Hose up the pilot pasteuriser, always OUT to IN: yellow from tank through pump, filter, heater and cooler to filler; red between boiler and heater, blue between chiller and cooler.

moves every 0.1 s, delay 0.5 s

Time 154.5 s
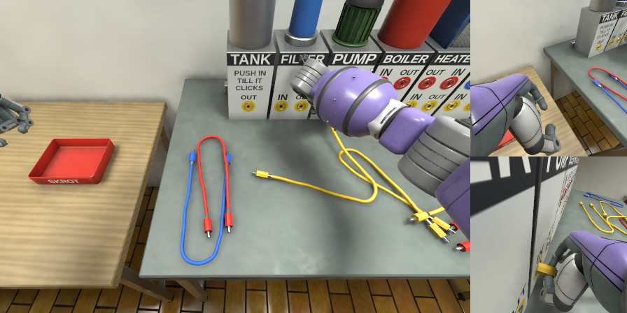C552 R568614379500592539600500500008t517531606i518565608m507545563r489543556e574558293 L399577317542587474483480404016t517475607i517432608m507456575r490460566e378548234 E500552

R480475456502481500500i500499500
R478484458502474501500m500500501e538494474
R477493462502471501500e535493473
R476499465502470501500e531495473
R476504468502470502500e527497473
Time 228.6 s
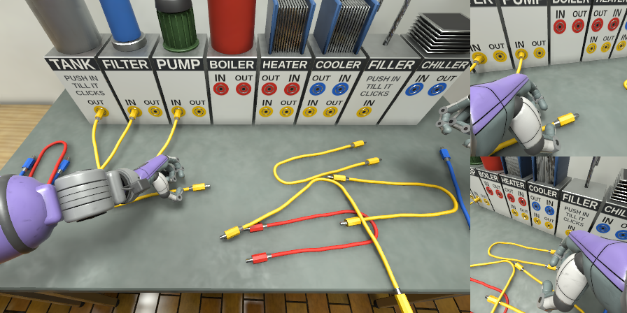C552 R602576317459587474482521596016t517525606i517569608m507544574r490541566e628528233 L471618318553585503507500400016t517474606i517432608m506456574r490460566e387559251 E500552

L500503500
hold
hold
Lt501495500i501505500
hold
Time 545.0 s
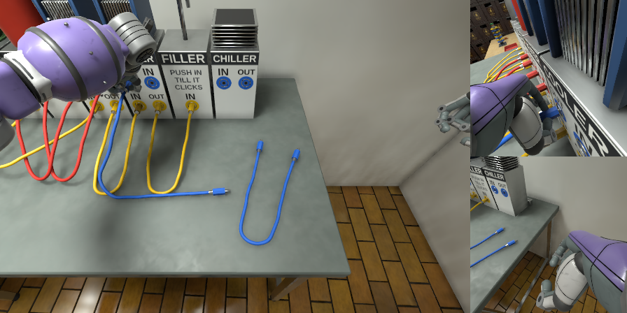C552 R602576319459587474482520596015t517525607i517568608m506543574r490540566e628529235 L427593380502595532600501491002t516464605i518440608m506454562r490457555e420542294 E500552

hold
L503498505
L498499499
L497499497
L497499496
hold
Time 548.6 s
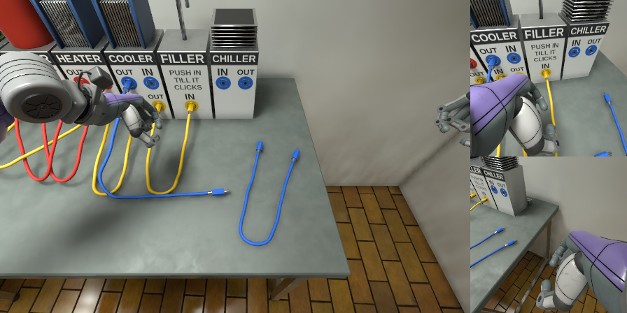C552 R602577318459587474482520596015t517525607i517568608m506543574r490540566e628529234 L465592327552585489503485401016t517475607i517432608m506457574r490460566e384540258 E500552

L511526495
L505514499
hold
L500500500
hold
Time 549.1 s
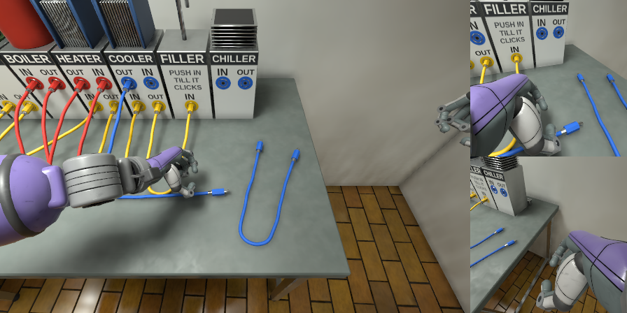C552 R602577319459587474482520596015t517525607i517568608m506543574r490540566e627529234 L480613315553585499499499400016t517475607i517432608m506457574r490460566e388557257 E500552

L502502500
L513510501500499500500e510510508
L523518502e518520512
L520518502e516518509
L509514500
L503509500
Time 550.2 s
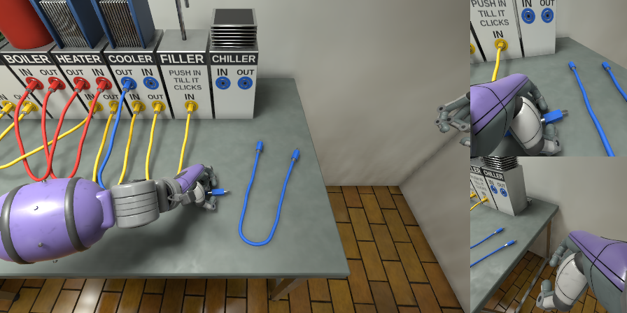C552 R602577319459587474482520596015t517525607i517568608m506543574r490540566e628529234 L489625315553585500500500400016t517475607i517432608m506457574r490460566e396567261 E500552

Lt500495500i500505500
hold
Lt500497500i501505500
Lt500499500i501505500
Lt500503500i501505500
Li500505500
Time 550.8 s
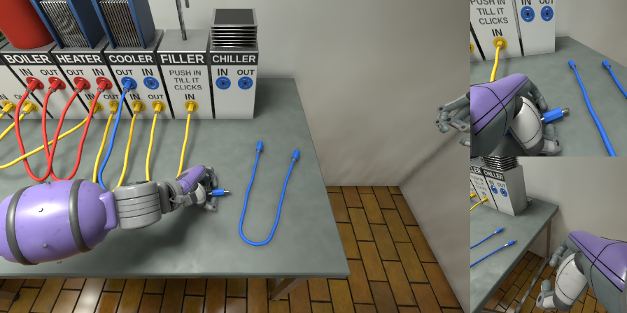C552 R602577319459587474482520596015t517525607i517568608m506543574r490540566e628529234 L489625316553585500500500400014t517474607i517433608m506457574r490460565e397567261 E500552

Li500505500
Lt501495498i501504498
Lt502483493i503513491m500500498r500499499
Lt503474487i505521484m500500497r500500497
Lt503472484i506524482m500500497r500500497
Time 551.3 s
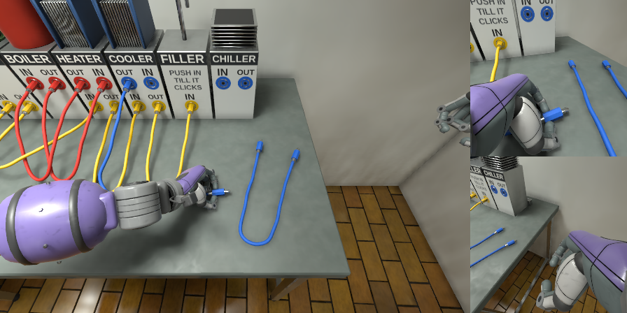C552 R602577319459587474482520596015t517525607i517568608m506543574r490540566e628529234 L489625316553585500500500400008t517472607i519441608m506457574r490460565e397567261 E500552

Lm500500497r500500497
Lt503473483i506525481m500500497r500500497
Lm500500497
Li506526480m500500497r500499497
hold
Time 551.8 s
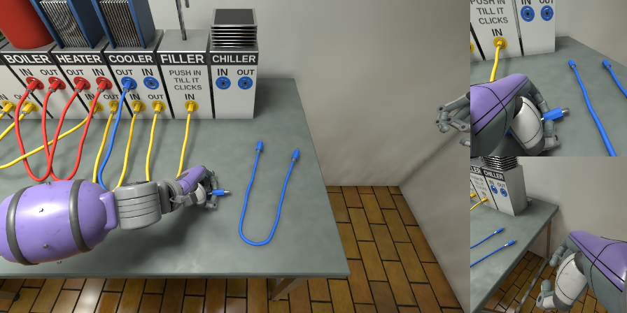C552 R602577319459587474482520596015t517525607i517568608m506543574r490540566e627529234 L489625315553585500500500400004t518469606i519444607m506457572r490460563e397567261 E500552

L500500500t503474482m500500497r500499497
L500494501
L499485502501500500500
L497475504503499500500i506527479m500499498r500499499
L493468507505498500500
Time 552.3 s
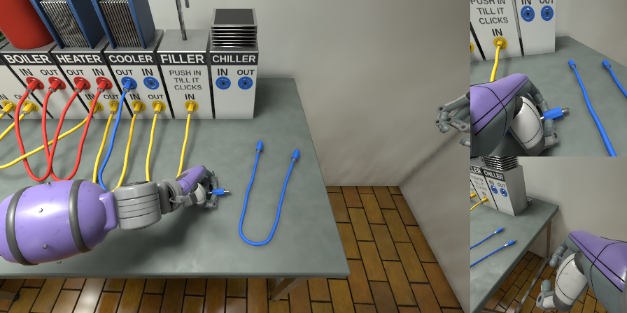C552 R602577319459587474482520596015t517525607i517568608m506543574r490540566e628529234 L489625315553585500500500400002t518467606i518443608m507457567r490459559e397567261 E500552

L483464511508491501500e490487497
L474463515511482503500e491491494
L467468517510477503500e494496493
L462476516507474502500e496498494
L459484514502473501500e497498497
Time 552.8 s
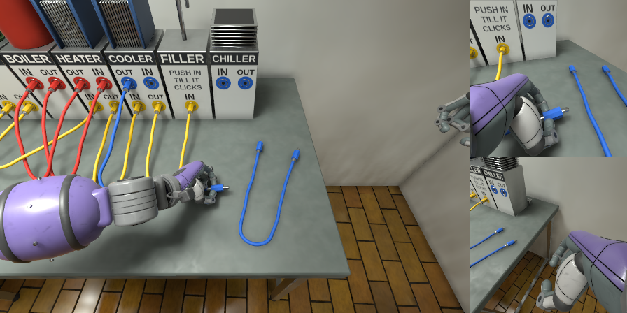C552 R602577319459587474482520596015t517525607i517568608m506543574r490540566e627529234 L488617317553585503502503400002t518466606i518442609m507456564r490458556e394564261 E500552

L457486513497472501500e498496500
L456489509492474502500e498492503
L454489505488475502500e496487504
L451488500485477502500e493483501
L451486497485481502500e491480496
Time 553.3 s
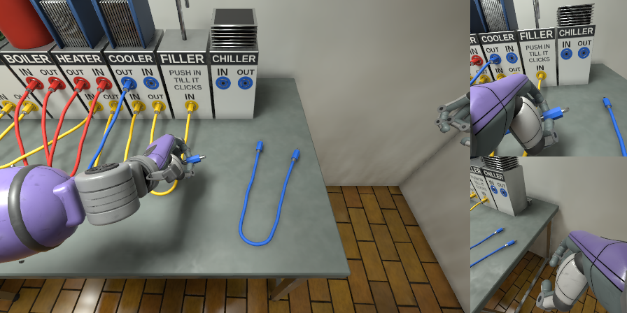C552 R602577318459587474482520596015t517525607i517568608m506543574r490540566e627529234 L471601326542584533537518409003t518466606i519442609m507456563r490457556e390560258 E500552

L455485497489488502500e488478490
L466486498494495501500
L481492499497498501500
hold
L499500500
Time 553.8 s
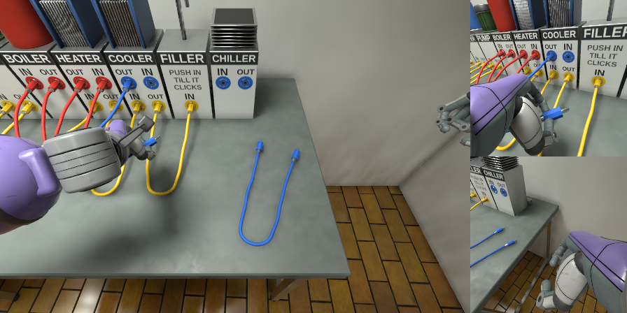C552 R602576318459587474482520596015t517525607i517568608m506543574r490540566e627528234 L446594328524592532574504432002t518466606i519442609m507456563r490457556e387552257 E500552

hold
hold
B500496497
B499489493
B498482488
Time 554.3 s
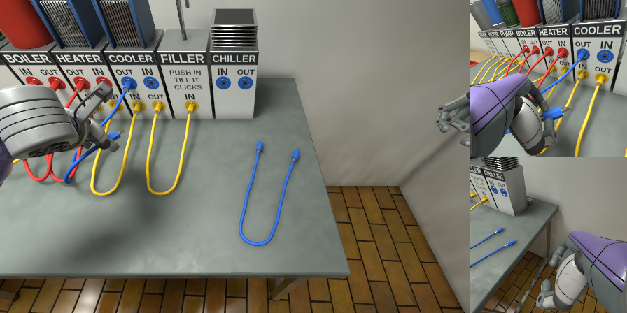C552 R602577318459587474482520596015t517525607i517568608m506543574r490540566e627529234 L433590327520595526579500438002t518466606i519442609m507456563r490457556e383547253 E500552

B498475484
B498470481
L501500500 B498468479
B497468479
B497469480
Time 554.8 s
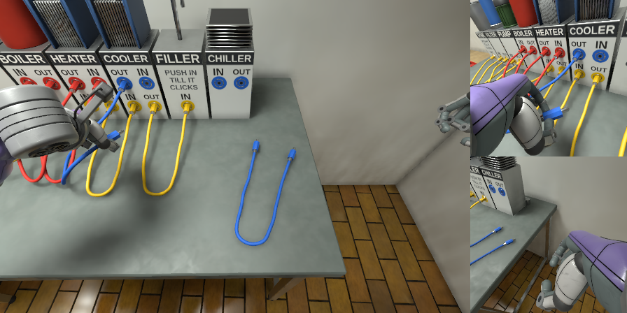C552 R602576318459587474482520596015t517525607i517568608m506543574r490540566e628529234 L434590327520594526579500438002t518466606i519442609m507456563r490457556e384547253 E500552

B497471481
B498477485
B499484489
B500491494
hold
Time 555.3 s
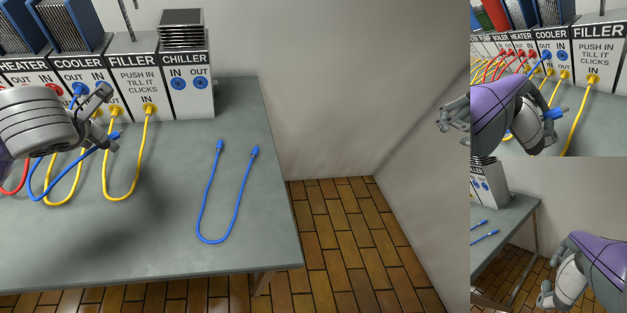C552 R602576318459587474482520596015t517525607i517568608m506543574r490540566e628529234 L434590327520595526579500438002t518466606i519442609m507456563r490457556e383547253 E500552

B500499500
B499499499
B499497498
B500496497
B500495497
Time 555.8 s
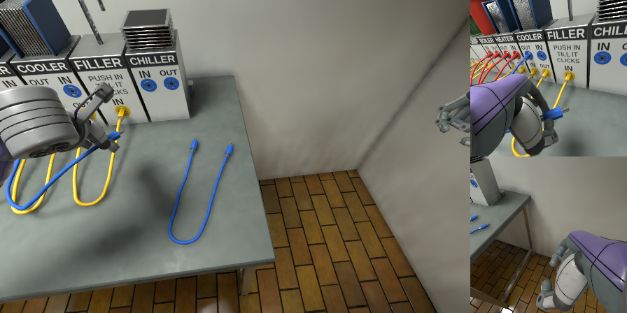C552 R602577319458587474482520596015t517525607i517568608m506543574r490540566e627529234 L433590327520595526579500438002t518466606i519442609m507456563r490457556e383547253 E500552

B500495497
B500494496
B499493495
B499492495
B499492495
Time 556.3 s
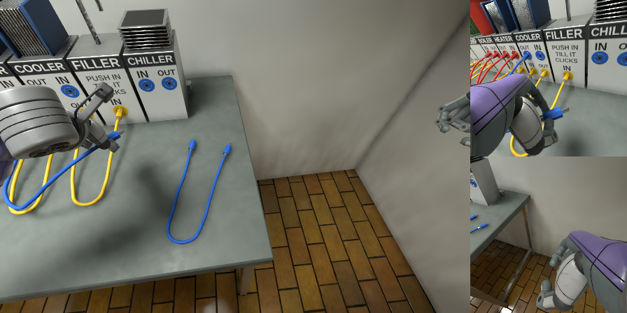C552 R602577318459587474482520596015t517525607i517568608m506543574r490540566e627529234 L433590327520595526579500438002t518466606i519442609m507456563r490457556e383547253 E500552

B500491494
B500491494
B499490494
B499490493
B499490493
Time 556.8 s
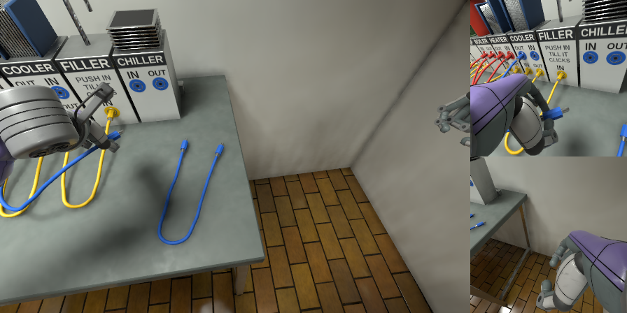C552 R602577319459587474482520596015t517525607i517568608m506543574r490540566e627529234 L433590327520595526579500438002t518466606i519442609m507456563r490457556e383547253 E500552

B499489493
B499489493
B500489493
B500489493
B499489493
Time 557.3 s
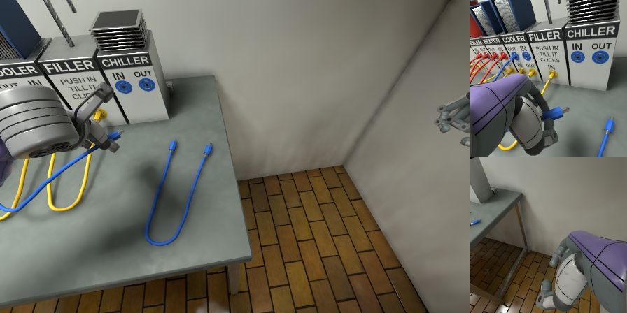C552 R602577319459587474482520596015t517525607i517568608m506543574r490540566e627529234 L433590327520595526579500438002t518466606i519442609m507456563r490457556e383547254 E500552

B499490493
B499490494
B499490494
B499491494
B500491494
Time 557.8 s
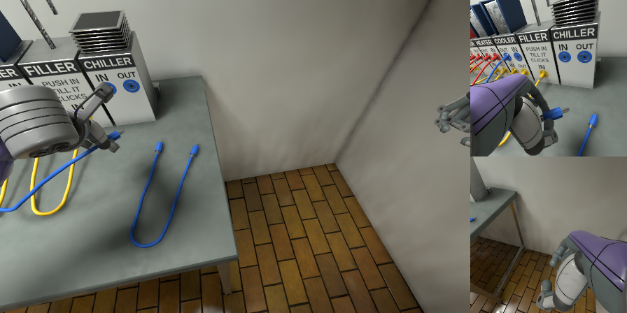C552 R602577318459587474482520596015t517525607i517568608m506543574r490540566e628529234 L433590327520595526579500438002t518466606i519442609m507456563r490457556e383547253 E500552

B500492494
B499492495
B499493496
B500494496
B500495496
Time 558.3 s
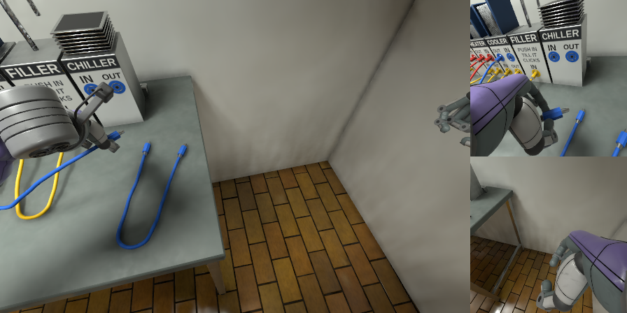C552 R602577319459587474482520596015t517525607i517568608m506543574r490540566e627529234 L433590327520595526579500438002t517466606i519442609m507456563r490457556e383547253 E500552

B500496497
B499496498
B499497498
hold
hold
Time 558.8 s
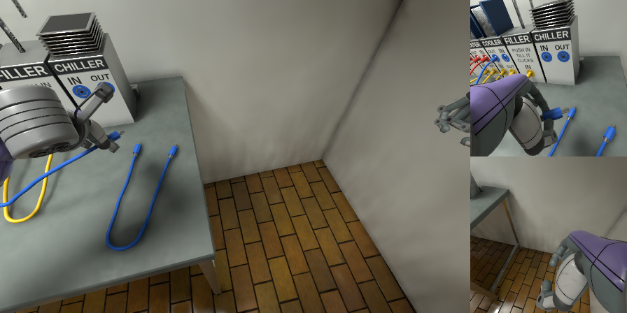C552 R602577318459587474482520596015t517525607i517568608m506543574r490540566e627529234 L433590327520595526579500438002t517466606i519442609m507456563r490457556e383547253 E500552

hold
hold
hold
hold
hold
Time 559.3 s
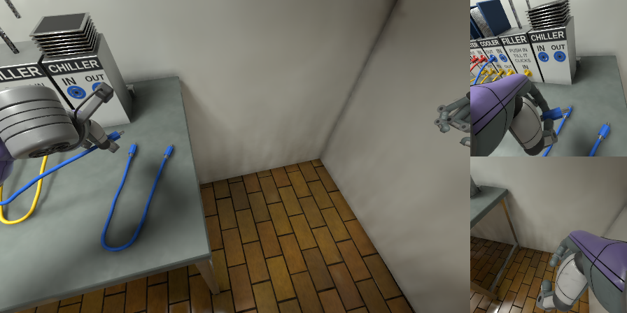C552 R602577319459587474482520596015t517525607i517568608m506543574r490540566e627529234 L433590327520595526579500438002t517466606i519442609m507456563r490457556e383547253 E500552

hold
Lt505475483i506527478m500499499r500499500
hold
hold
hold
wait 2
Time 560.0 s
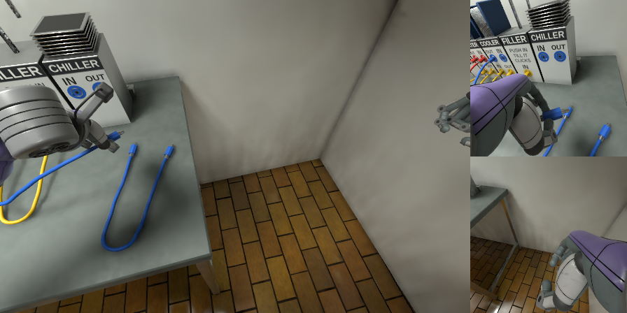C552 R602577318459587474482520596015t517525607i517568608m506543574r490540566e628529234 L433590327520595526579500438002t517466606i519442609m507456563r490457556e383547253 E500552

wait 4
L496499504500497500500
L490498508500493500500
L485498513500489500500
L481498516500485500500
L475498520500480500500
L470499524500476501500
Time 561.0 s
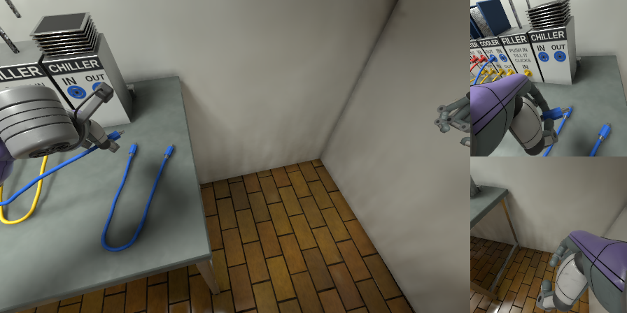C552 R602577318459587474482520596015t517525607i517568608m506543574r490540566e628529234 L433590328520595526580500440003t518466606i519442609m507455562r490456556e383547254 E500552

L468500526500475501500
L468501527500474500500
L468502529500474500500e518503525
L468504532500475501500
L471506533500477501500
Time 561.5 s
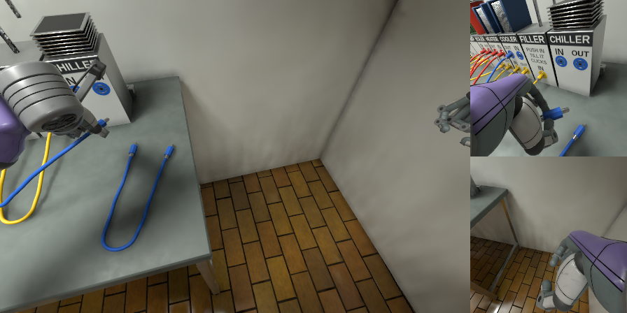C552 R602577319459587474482520596015t517525607i517568608m506543574r490540566e628529234 L420589337511595531594500467003t518466606i519442609m507455562r490456556e387550260 E500552

L476508531500481501500
L483508526501489501500
L489507520501496501500
L495505511
hold
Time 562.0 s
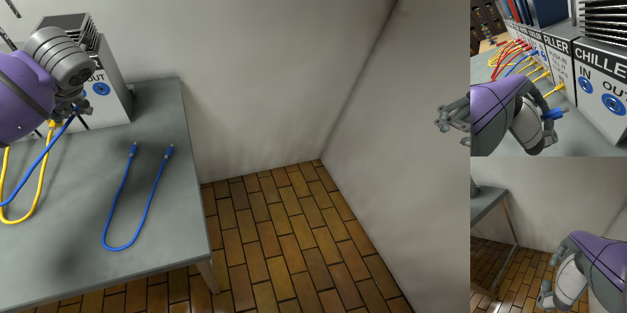C552 R602577319459587474482520596015t517525607i517568608m506543574r490540566e628529234 L403591353497595532599499512003t518466606i519442609m507455562r490456556e398552274 E500552

L500500501
hold
hold
L500499502499495500500
L499498504499490500500
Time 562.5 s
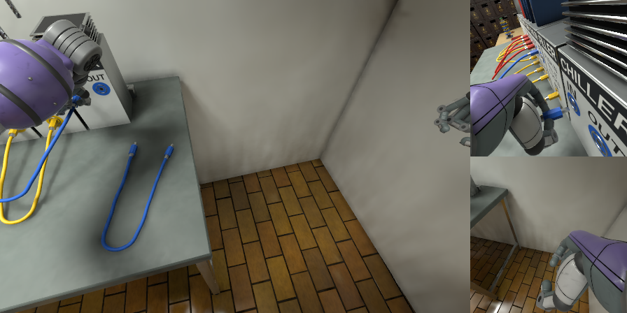C552 R602577319459587474482520596015t517525607i517568608m506543574r490540566e628529234 L398594362493595532598500522003t518466606i519442609m507455562r490456556e404553280 E500552

L499498505499492500500
L498499505
L498500505501500500500
L498500505502501500500
hold
hold
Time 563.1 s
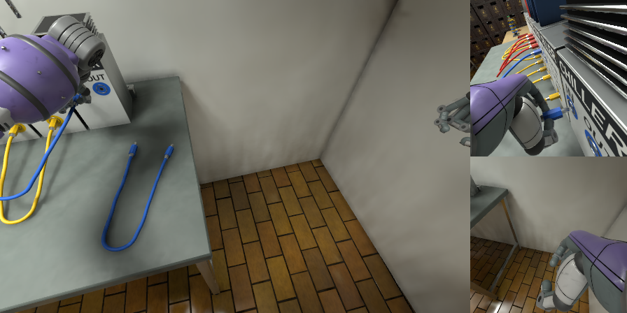C552 R602577319459587474482520596015t517525607i517568608m506543574r490540566e627529234 L397594363490595530595500531003t518466606i519442609m507455562r490456556e408552284 E500552

hold
hold
L501500505503502501500
L501500508506504502500
L502499510505503501500
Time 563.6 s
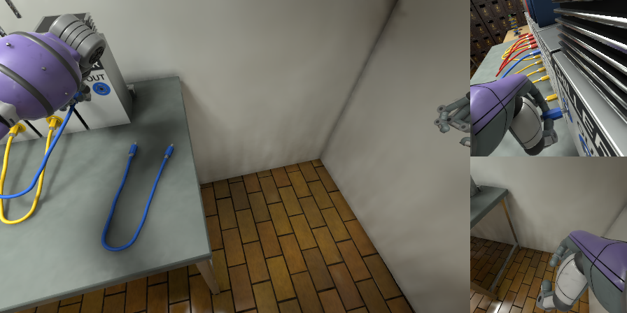C552 R602577319459587474482520596015t517525607i517568608m506543574r490540566e627529234 L396593365490594531595500530003t517466606i519442609m507455562r490456556e409552284 E500552

L504498511502502500500
L505498513
L505498516501501500500
L505498518
L506497518
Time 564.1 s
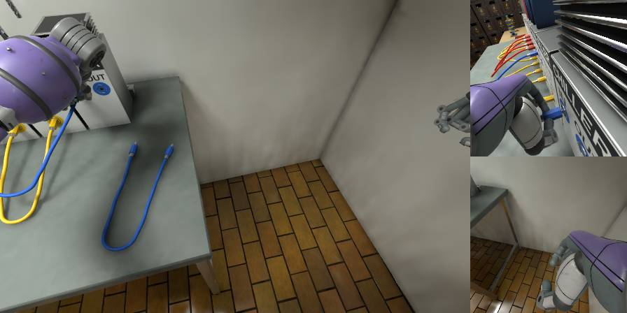C552 R602577319459587474482520596015t517525607i517568608m506543574r490540566e628529234 L396594367490593536596500527003t517466606i518442609m507455562r490456556e408553284 E500552

hold
Lt506478486
hold
L506497513
hold
